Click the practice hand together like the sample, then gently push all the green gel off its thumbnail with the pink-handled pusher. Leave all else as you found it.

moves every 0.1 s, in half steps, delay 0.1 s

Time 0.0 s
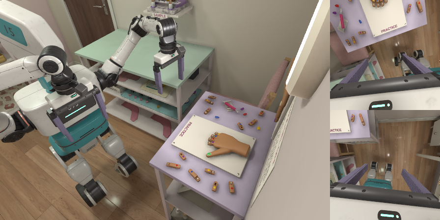C544 R420627365500600500430500429128e348574351 L494639435500600500430500429128e461591500

hold
R500496500 L500496500
R500488500e500488500 L500488500e500488500
R500476500e500474500 L500476500e500474500
R500466500e500464500 L500466500e500464500
R500456500e500460500 L500456500e498460499
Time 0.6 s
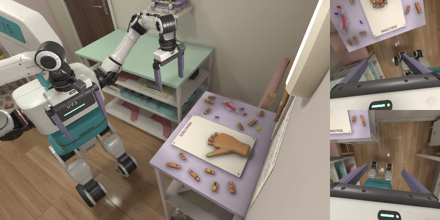C544 R420623365500600500430500429128e348572351 L494635435500600500430500429128e461588500

R500450500e502458501 L500450500e498456499
R500452500e502458501 L500452500e498456499
R500458500e500458500 L500458500e500458500
R500460500e500458500 L500460500e500458500
R500460500e500458500 L500460500e500458500
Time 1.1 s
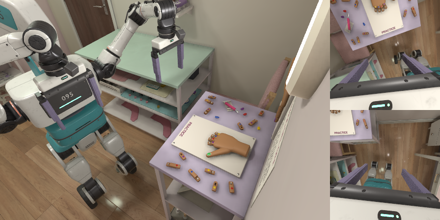C544 R420610365500600500430500429128e349560351 L494622435500600500430500429128e461576500

R500458500e500458500 L500458500e500458500
R500458500e500458500 L500458500e500458500
R500460500e500458500 L500460500e500460500
R500460500e500460500 L500460500e500460500
R500458500e500460500 L500458500e500460500
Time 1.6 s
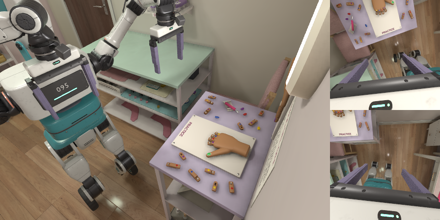C544 R420598365500600500430500429128e349549351 L494610435500600500430500429128e461565500

R500460500e500460500 L500460500e500460500
R500464500e500460500 L500462500e500460500
R500462500e500460500 L500460500e500460500
R500460500e500460500 L500460500e500460500
R500464500e500460497 L500466500e502462501
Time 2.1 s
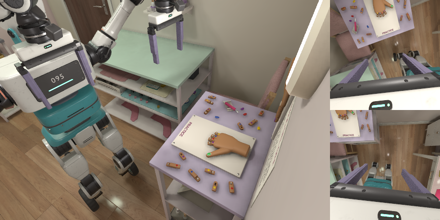C544 R420587365500600500430500429128e349538351 L494599435500600500430500429128e461554499

R500476500e498464496 L500476500e503468505
R500490500e498480496 Le502482504
Re500496500
hold
L500496500
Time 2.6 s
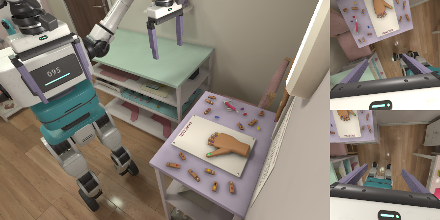C544 R420583365500600500430500429128e348531351 L494595435500600500430500429128e461547500

hold
R500498500
B500500503
B500500511
B500500522
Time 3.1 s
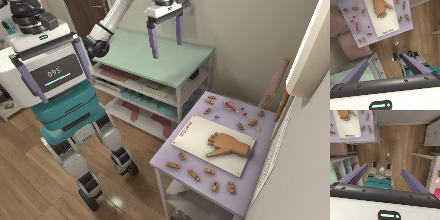C544 R421583366500600500430500428128e349531351 L494595436500600500430500429128e461547500

L500500503 B500500533
B500500542
R502500501 B500500551
B500500559
L500500503 B500500565
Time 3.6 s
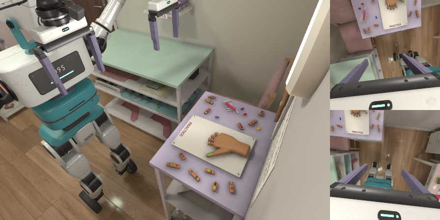C544 R431583376500600500442500419128e360531350 L492595457500600500442500419128e451547514

B500500570
B500500574
B500500577
B500500578
B500500578
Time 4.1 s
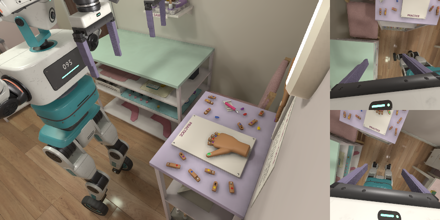C544 R445583398500600500467500406128e383531354 L481595494500600499467500406128e426547536

B500500577
B500500574
B500500569
B500500563
B500500556
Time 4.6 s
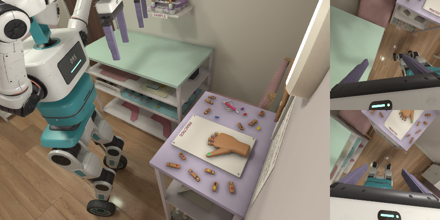C544 R451583424500600500494500400128e405531364 L460595525500600499494499400128e395548551

B500500548
L501500498 B500500539
B500500530
B500500520
L501498498 B500500510
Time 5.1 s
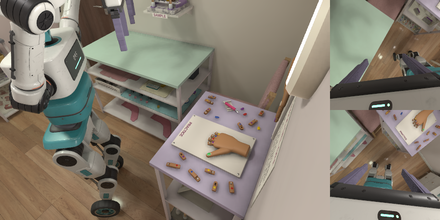C544 R452583438500600500510500401128e417531373 L445595540500600499510499400128e374547555

R500500497 B501500500
L501500498 B502500491
B504500483
B505500476
L501500498 B507500469
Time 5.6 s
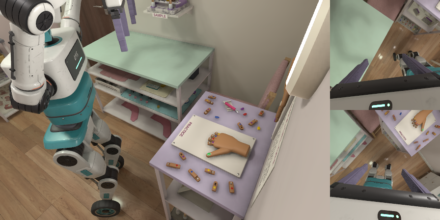C544 R453583436500600500507500400128e417531372 L448595538500600500507500400128e377547555

L501500498 B509500462
R501500498 B511499455
B512499448
L501500498 B514499443
B515499438
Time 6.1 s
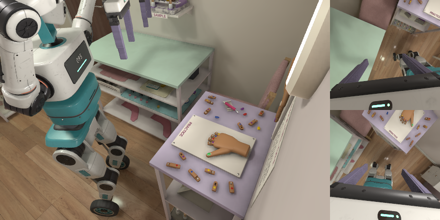C544 R458583420500600500491500400128e412531364 L470595521500600500491500400128e400547551

L501500498 B516499433
B516499428
B517499425
R498500499 B518499422
L501500498 B519499420
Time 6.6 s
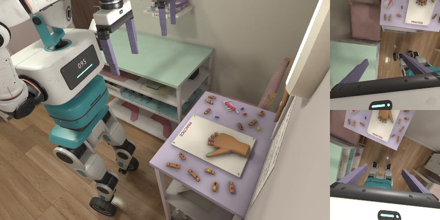C544 R459583394500600500464500407128e400531353 L498595488500600500464500407128e438547536

B519499418
B519498418
B520498418
B520499419
L500500500 B519499420
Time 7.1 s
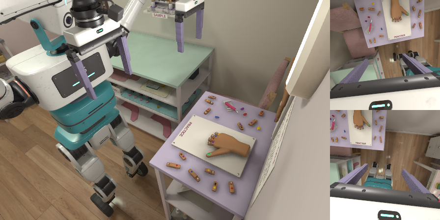C544 R452583364500600500437500422128e383531343 L518595441500600500437500422128e476547505

B518498422
B517498425
B516499429
B516499433
B515499438
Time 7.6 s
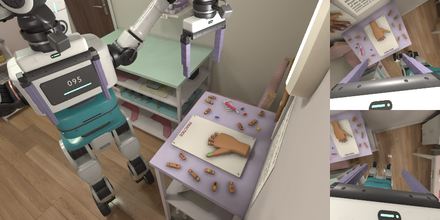C544 R436583338500600500416500446128e362531340 L523595391500600500416500446128e504547461

B513500443
L499500502 B512500449
B510500455
B509499462
B507499469
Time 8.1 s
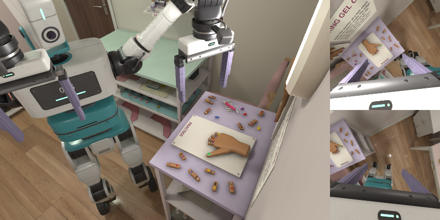C544 R423583326500600500407500462128e351531341 L518595361500600500407500462128e513547434

B506500476
R502498501 L500500503 B504500484
L503500505 B502500492
R502500501
L500498500
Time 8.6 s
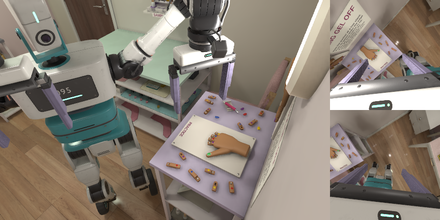C544 R419583323500600500405500467128e348531342 L516595353500600500405500467128e515547426

hold
hold
L517524520500486500460
L534550543498470499460
L550572561497456500460
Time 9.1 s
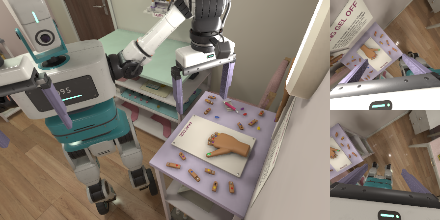C544 R418583323500600500406500467128e348531342 L518598356500600500408500460128e515549428

L559582572498448499500
L557578565500450500500
L554570557500456500460
L551562551501460498460
L543554542501466498460e508564531
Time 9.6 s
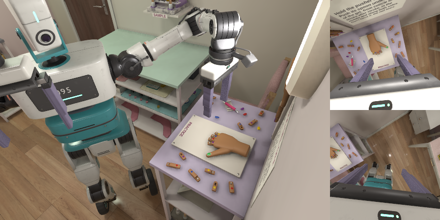C544 R419583323500600500405500467128e348531342 L533619373500600497434498425088e525572445

L537548537501470498460e485506542
L538544538501470498460e471466546
L543550542500468500473e465454544
L559568554500458500500e466462539
L576582562497448500500
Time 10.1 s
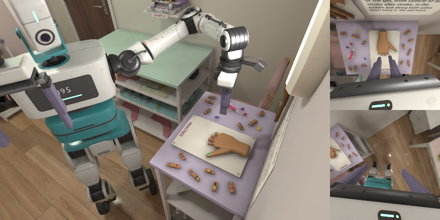C544 R419583323500600500405500467128e348531342 L545633383501600497460498408027e521575455

L582588565497442500500
L581588562498442499500
L583588560498444499500
L585590557497444500500
L586592553497442500500
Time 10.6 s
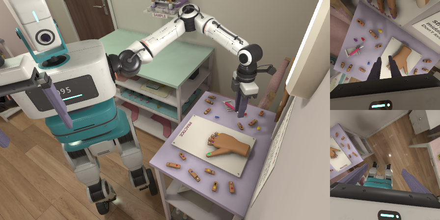C544 R419583323500600500405500467128e348531342 L567657401502600496513495401027e518573460

L584588546497446500500
L575574535497454500500
L563560525498462499500
L544542514498472499500
L525526505500484500500
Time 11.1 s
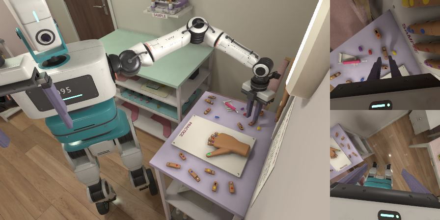C544 R419583323500600500406500467128e348531342 L587677411503600494554493416027e525583453

L511512502
hold
hold
L501514498500498497500
L504528498500496497500
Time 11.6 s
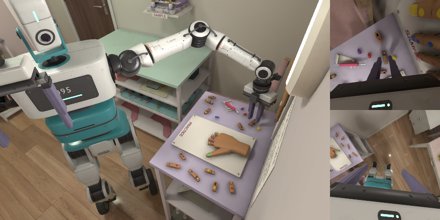C544 R419583323500600500405500467128e348531342 L590680411504600494558493419027e526587451

L501528498
L501518498500498500473
hold
hold
hold
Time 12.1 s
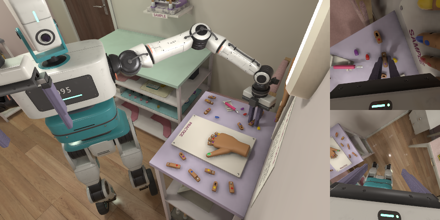C544 R419583323500600500405500467128e348531342 L590685411505600494560493420016e527588450

L500498500
L500486500
L496472502
L471466507
L438466510
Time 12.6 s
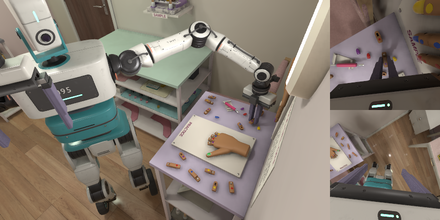C544 R419583323500600500405500467128e348531342 L589681411505600494560492420016e526587451

L405466503
L386468492500506503500
L394476485500538503500
L415486482500572503500
L435492481500590503500
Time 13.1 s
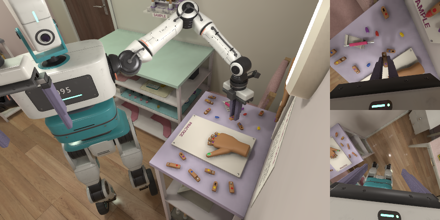C544 R419583323500600500405500467128e348531342 L564673410505600494543492410016e516570461

L448494481502596501500
L455496482502596501500
L456496484502596501500
L459498483502598501500
L462498483500598500500
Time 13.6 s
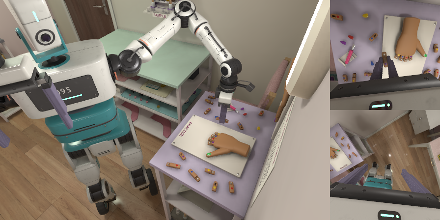C544 R419583323500600500405500467128e348531342 L550671406498600494456494411016e513570465

L463500484500596500500
L463500484502596501500
L463500484502596501500
L467500483502596501500
L467500483500596500500e511520493
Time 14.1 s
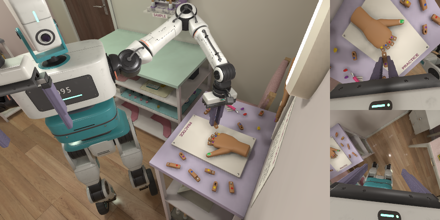C544 R419583323500600500405500467128e348531342 L540671401494600499402494481016e515573465

L469502481500596500500
L469504478500596500500
L469504478502596501500
L468506475502596501500
L471508472500596500500
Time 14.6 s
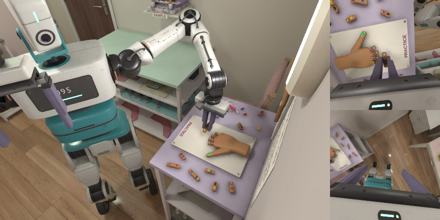C544 R419583323500600500406500467128e348531342 L531672396495600505426493566016e518578462

L473512467500596500500
L479514461500594500500
L490518460500582500500
L502520464500568500500
L509516474500548500500
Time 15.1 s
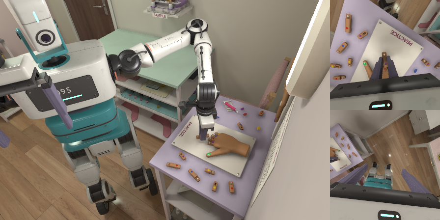C544 R419583323500600500406500467128e348531342 L526676386501600507501493600016e525585454

L511512484500530500500
L508506491500514500500
hold
hold
hold
L500508503499500502500
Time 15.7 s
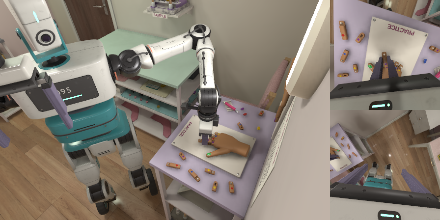C544 R419583323500600500406500467128e348531342 L528678383502600507520493598016e527589450

L499514504
L500514503
L502510501
L501508498
L500508500
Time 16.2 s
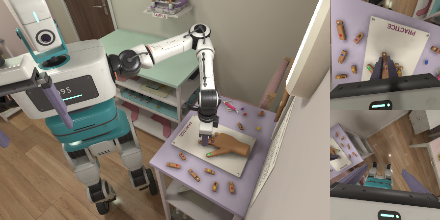C544 R419583323500600500405500467128e348531342 L528681383502600507520493598016e527589450

L500506500
hold
hold
L500502500500500500510
L500502500500500500504
L500500500
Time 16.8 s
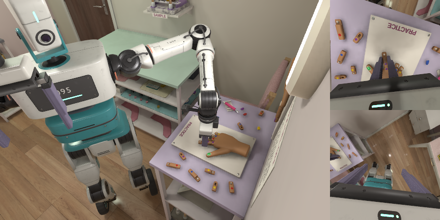C544 R419583323500600500405500467128e348531342 L528681383502600506520493598016e527589450

L500482500
L503464500499500502500
L514476496493500502500
L525498495487500502500
L520504496490500502500
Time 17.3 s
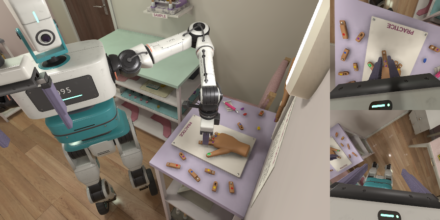C544 R419583323500600500405500467128e348531342 L529677383501600504520496598020e526587452

hold
L500500500
L500500500500500500480
hold
hold
hold
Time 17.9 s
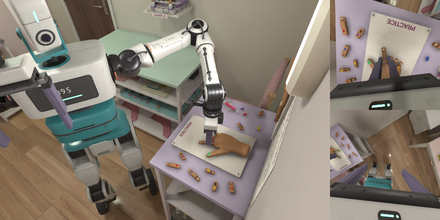C544 R419583323500600500405500467128e348531342 L532677382500600500520500598020e525586453

hold
hold
L500502500
L500510500
L499518502
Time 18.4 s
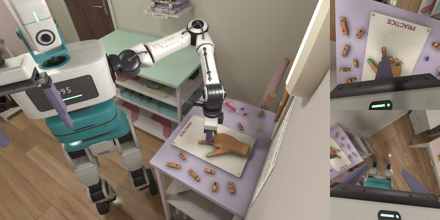C544 R419583323500600500405500467128e348531342 L532678382500600500520500598000e525586453

L499522502
L499530502
hold
L499532502
hold
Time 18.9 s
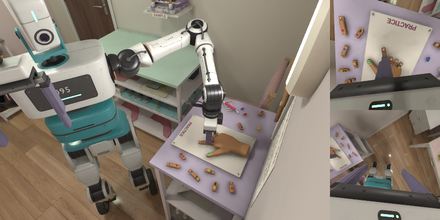C544 R418583323500600500406500467128e348531342 L532679382501600499520501598000e525586453

hold
L499516502
L499500502e499506504
L499486502
L494476498500502500528
L470478485
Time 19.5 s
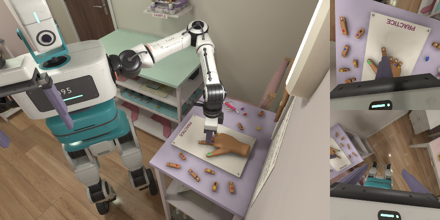C544 R419583323500600500405500467128e348531342 L531677382500600500521500598000e525587453

L442488469500504500500
L414496453500506500500
L393500443500508500500
L386506439500508500500
L390510440500508500500
